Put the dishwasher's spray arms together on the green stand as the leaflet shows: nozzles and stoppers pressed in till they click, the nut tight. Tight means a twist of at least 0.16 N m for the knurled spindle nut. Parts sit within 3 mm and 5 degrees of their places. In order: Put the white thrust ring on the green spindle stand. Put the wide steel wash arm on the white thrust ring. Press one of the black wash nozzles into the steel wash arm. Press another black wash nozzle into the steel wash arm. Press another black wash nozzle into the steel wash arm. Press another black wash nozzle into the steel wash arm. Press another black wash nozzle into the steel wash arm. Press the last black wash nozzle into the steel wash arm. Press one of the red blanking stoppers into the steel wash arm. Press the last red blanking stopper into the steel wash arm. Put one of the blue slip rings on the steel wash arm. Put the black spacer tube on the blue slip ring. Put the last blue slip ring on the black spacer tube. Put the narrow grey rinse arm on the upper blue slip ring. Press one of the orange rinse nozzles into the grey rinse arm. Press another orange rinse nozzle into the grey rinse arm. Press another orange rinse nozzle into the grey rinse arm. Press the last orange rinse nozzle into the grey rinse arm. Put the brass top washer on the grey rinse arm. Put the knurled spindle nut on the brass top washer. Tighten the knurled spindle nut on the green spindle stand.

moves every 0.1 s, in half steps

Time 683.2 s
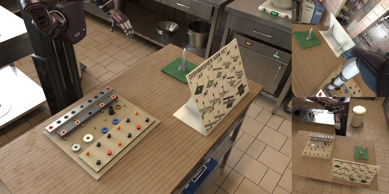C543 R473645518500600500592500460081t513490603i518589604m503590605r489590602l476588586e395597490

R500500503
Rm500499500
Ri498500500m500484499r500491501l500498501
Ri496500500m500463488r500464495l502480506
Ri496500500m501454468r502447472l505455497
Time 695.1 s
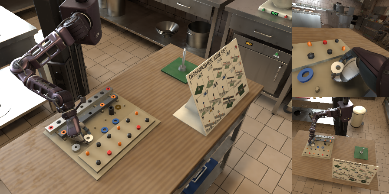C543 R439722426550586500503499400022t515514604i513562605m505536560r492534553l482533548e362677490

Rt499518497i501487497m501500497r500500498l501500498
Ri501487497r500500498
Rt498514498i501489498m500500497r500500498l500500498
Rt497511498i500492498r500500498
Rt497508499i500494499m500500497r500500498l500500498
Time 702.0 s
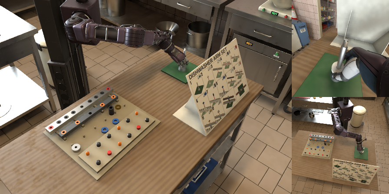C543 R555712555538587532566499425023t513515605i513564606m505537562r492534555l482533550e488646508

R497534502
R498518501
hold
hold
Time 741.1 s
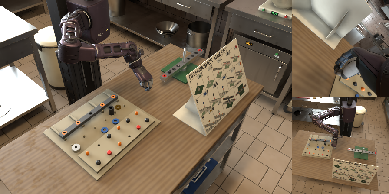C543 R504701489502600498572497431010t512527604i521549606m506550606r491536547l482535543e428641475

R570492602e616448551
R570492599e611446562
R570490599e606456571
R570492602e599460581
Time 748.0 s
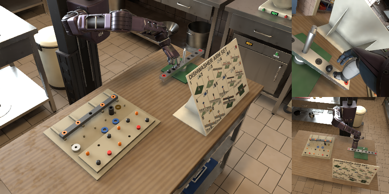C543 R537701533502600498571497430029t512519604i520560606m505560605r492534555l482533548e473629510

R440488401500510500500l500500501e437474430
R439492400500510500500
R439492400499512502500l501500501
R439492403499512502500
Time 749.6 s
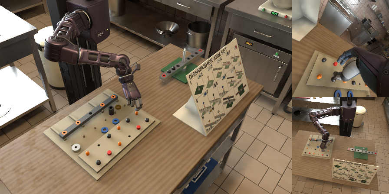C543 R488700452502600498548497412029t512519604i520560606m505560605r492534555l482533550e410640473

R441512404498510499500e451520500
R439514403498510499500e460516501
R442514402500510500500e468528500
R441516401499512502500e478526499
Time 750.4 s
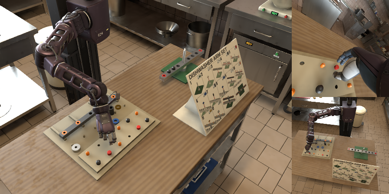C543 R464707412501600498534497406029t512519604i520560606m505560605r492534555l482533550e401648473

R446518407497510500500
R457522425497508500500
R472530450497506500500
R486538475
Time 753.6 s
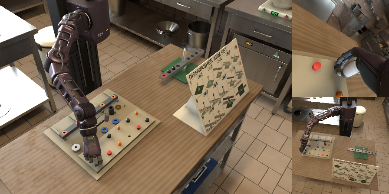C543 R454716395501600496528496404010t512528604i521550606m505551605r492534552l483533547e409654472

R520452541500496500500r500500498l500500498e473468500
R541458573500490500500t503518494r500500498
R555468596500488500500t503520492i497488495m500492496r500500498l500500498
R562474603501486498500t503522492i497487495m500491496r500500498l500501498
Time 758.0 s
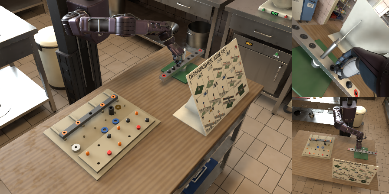C543 R546704545503600498583497445010t512528604i520550606m505550605r492536547l482535543e479636515

R500506503
R500508503501500498500
R499508502503500495500
R499504504
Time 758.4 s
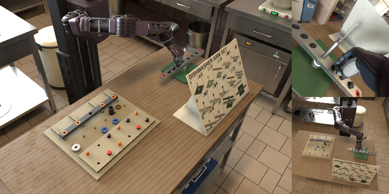C543 R546705545504600499583496445010t512528604i520550606m505550605r492536547l482535543e479637514

R503502507
hold
hold
hold
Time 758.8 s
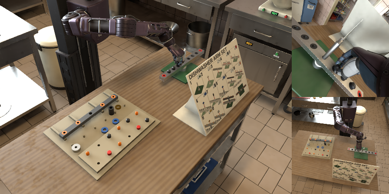C543 R546706546505600499583496445010t512528604i520550606m505550605r492536547l482535543e479638515

hold
R497502500505500496500
R496506499507500493500
R497514500506500495500
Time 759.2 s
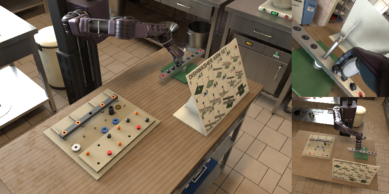C543 R546706546508600503583495445010t512528604i520550606m505550605r492536547l482535543e478638513

R498520503
R500524503
R500526503
R500524503
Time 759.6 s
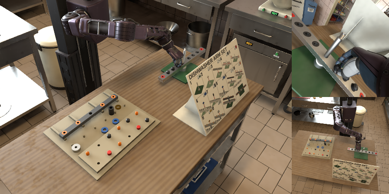C543 R546709546508600503583495445009t512528604i520550606m505550605r492536547l482535543e478641513

R500516503
R500504503498500503500i498487495
R500492503497500505500
R503490502493500507500e506484516
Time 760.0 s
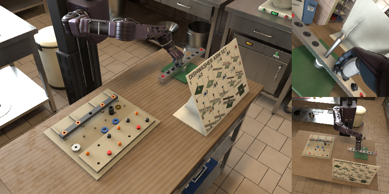C543 R546708546506600502583496445009t512528604i521550606m505550605r492536547l482535543e479640513

R504490505491500509500
R502494504493500507500
hold
R499498502
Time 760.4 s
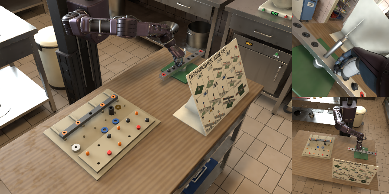C543 R547708546502600498583497445009t512528604i521550606m505550605r492536547l482535543e480639516

hold
hold
hold
Rt502511497i498493498m500495498
Rt500499500i500499500m500499500
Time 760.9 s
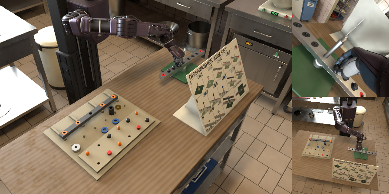C543 R547708546503600498583497445010t512527604i521550606m505550605r492536547l482535543e480639516

Rt500498500i500502500m500502500
Rt500497500i500504500m500504500
Rt500492500i500511499m500510500r500500501l500500501
Rt501492500i499509499m500509500r500497503l500499503
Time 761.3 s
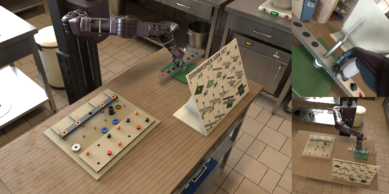C543 R547708546503600498583497445024t512521605i521558606m505557605r492536548l482535544e480639516

Rt501496500i499505499m500505500r500498505
Rr500499503l501498503
Rr500500502l501499503
Rr500500502l501499502
R497486500
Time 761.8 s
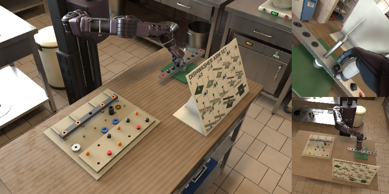C543 R547708546503600498583497445029t512519605i520560605m505560605r492534552l482533548e480639516

R496464499r500500502l500500501
R482454480l500500501
R460462447r500500502l500500501e461462448
R440474418499500502500l500500501
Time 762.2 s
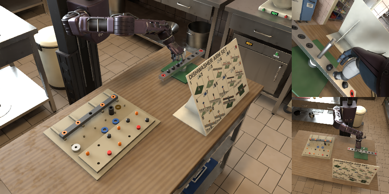C543 R543701541503600498583496445029t512519605i520560605m505560605r492534554l482532549e476633511

R431482407496500502500
R428488404
R430492406498502503500e424482428
R430494406498502503500e417486431
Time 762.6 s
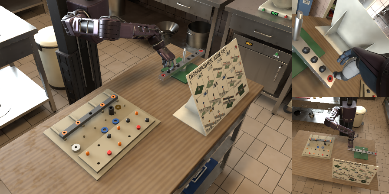C543 R529698522502600496583496445029t512519605i520560605m505560605r492534555l482532550e461629495

R430496408496500502500e413492436
R430498406496500502500e410498440
R430502406497500505500e408502447
R430504406497500505500
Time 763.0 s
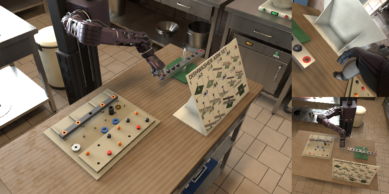C543 R515698502500600494583496445029t512519605i520560605m505560605r492534555l482532550e443628483

R430506408e400532453
R430508406496500502500e393540458
R431512407e394548466
R431514407496500502500e399544477
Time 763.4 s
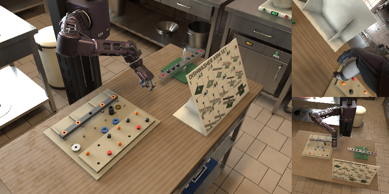C543 R501700483499600492583496445029t512519605i520560605m505560605r492534555l482532550e422635474

R431516407496502502500e403546485
R431516407496502502500e407544493
R431518407496500502500e414534500
R431518407496500502500
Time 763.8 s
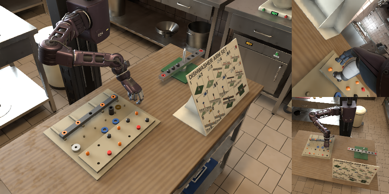C543 R487703464498599490583497445029t512519605i520560605m505560605r492534555l482532550e403643473

R433516408496500502500
R431516407
R431518407496500502500
R433518408
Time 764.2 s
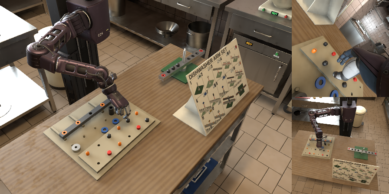C543 R473707445497599488583497445029t512519605i520560605m505560605r492534555l482532550e390648475

R435518412496502502500
R446524427
R464532450
R483538476
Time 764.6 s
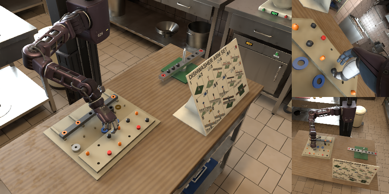C543 R462712430496599487583496444029t512519605i520560605m505560605r492534555l482532550e386651476

R493542493499500502500
R499534502
R500516503
hold
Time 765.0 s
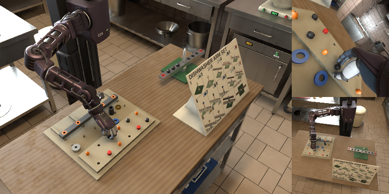C543 R461719429495599487583497444029t512519605i520560605m505560605r492534555l482532550e388652475

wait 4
R502498504
hold
hold
hold
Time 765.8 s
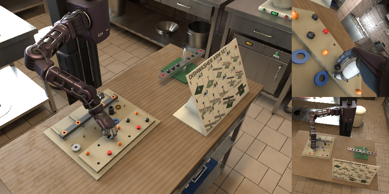C543 R461718429495599487583497444029t512519605i520560605m505560605r492534555l482532550e388652475

R503500500t500505500i500496500m501495500
R501500498
Rt500505500i500496500m500495500
R500498500t500504500i500496500m500495500
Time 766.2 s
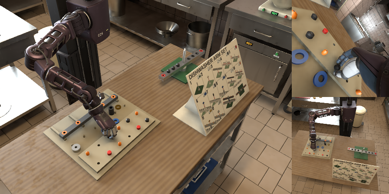C543 R461719428495599487583497444019t513524605i520556605m505555605r492534555l482532550e388652475

Rt500504500i500496500m500495500
R500498503t500504500i500496500m500495500
Rt500505500i500496500m500495500
Rt500500499i500495500m500500499
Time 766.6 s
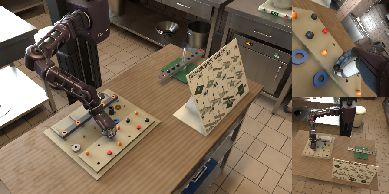C543 R461718428495599487583497444013t513526605i521552606m506551606r492534555l482532550e388652475

Rt501509497i499497499m500496498
Rt502518494i498494498m499492496r500500498l500500498
Rl501500498
R500496503t501516495r500500497
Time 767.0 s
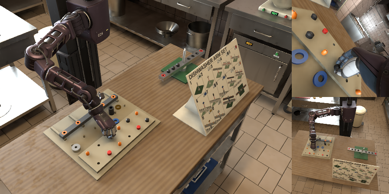C543 R461718428495599487583497444011t513528604i520552606m505551605r492534554l483532548e388652475

R500480503t501515495i499493497l501500498
R504462505r500500498
R519454528r500500498l500500498
R536454553
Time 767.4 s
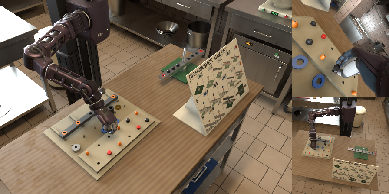C543 R464712431495599487583497444010t513528604i520552605m505550605r492534551l483533546e387651476

R549460572r500500498l500500498
R551468576t501517494i499492497m500491496r500500498
R546476567t501519493i498491497m500490496r499500498l500501498
R534482552t501521491i498490496m500489495r499501498
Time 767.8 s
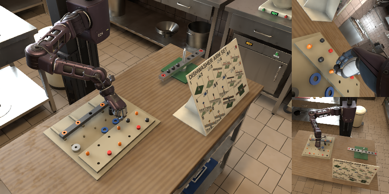C543 R473706445495599486583497444010t513528604i520552605m505550605r492533549l482533544e390649475

R521490530
R508496513t501517493i499491497m499491496r500501499l500501499
Rt501514495i499493498m499493497r500501499
hold
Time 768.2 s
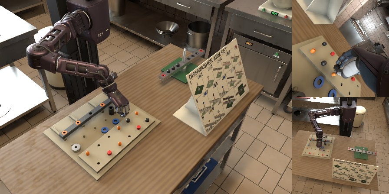C543 R475705447495599487583497444010t513528604i520552605m505550605r492535547l482534543e392649474

Rr500501499l500501500
Rr500501500 B501503500
B502513500
B504526500
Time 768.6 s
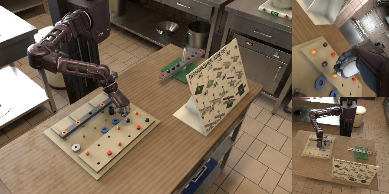C543 R476705449495599487583497444010t513528604i520552605m505550605r492536547l482535543e393649476

B507539500
B509550500
B510557501
B510560501
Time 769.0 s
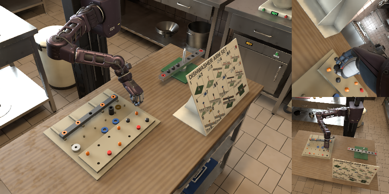C543 R492705467495599487583497445010t513528604i520552605m505550605r492536547l482535543e407649491

B511561500
B510558500
Rt500514496 B509550501
B507542501
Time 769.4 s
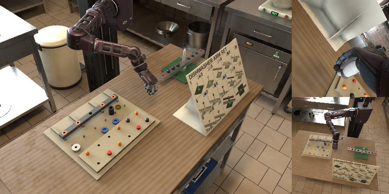C543 R508705485495599487583497445010t512528604i520552605m505550605r492536547l482535543e423649510

B505529500
B503515500
hold
hold
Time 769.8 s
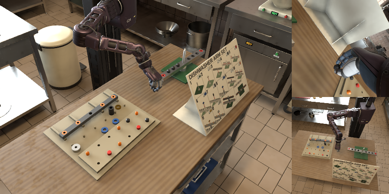C543 R512705489495599487583497445010t512528605i520552605m505550605r492536547l482535543e429649517

hold
hold
hold
hold
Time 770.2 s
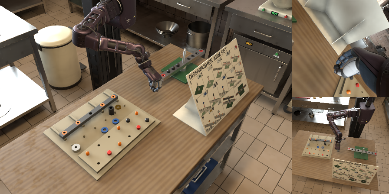C543 R512705490495599487583497445010t512528605i520552605m505550605r492536547l482535543e429649516

hold
hold
R517482527
R536466553
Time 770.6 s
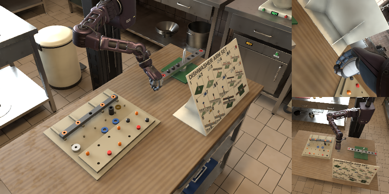C543 R514703492495599487583497445010t512528605i520552605m505550605r492536547l482535543e429649516

R552452575
R555450581t500517493i498492497m500492496
R557448585t501519493i498490497m500491496
R559450586t501521491i498489496m500490495e566462498
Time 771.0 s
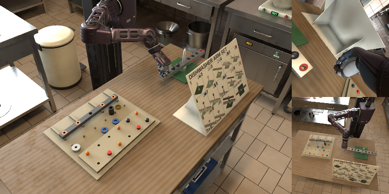C543 R525693508495599487583497445010t512528604i520551605m505550605r492536547l482535543e439644515

R560452588e575458502
R561454590t502520492e579456507
R562458592m500489495e586444517
R562462592e588422531
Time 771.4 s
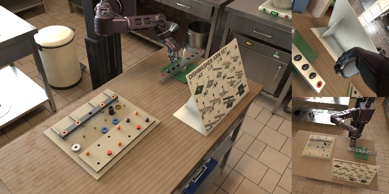C543 R537684525495599487583497445010t511528604i520551605m505550605r492536547l482535543e456635516

R561466590e589416544
R561468593e587428550
R561472593e587438557
R562476592e584450561
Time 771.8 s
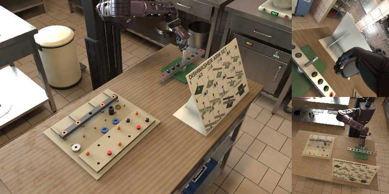C543 R550678543495599486583497444010t511528604i520551605m505550605r492536547l482535543e474619526

R562484592e583456570
R562496592e581466573
R553522580e574490561
R540550564e567518543
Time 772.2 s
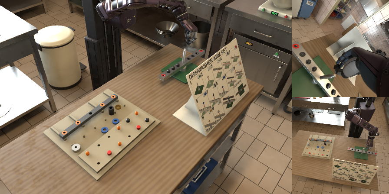C543 R561680560494599486583497445010t511528604i520551605m505550605r492536547l482535543e490613540

R525574540e554536524
R515580523t502518493i498491497m500491496
R506578512t502514495i499493497m500493497r500501499
R501572508
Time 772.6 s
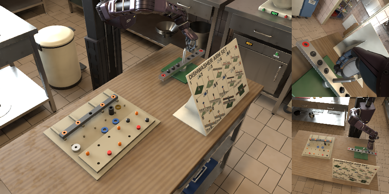C543 R564696564495599487583497445010t512528604i520551605m506550605r492536547l482535543e500621543

R499560504
R500542503i498493498
R499522502
hold
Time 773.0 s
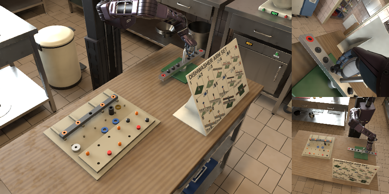C543 R565704564495599487583497445011t512528604i520552605m506551605r492536547l482535543e503627543

R498500503
hold
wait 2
R500504503501500498500e502498504
R502510504
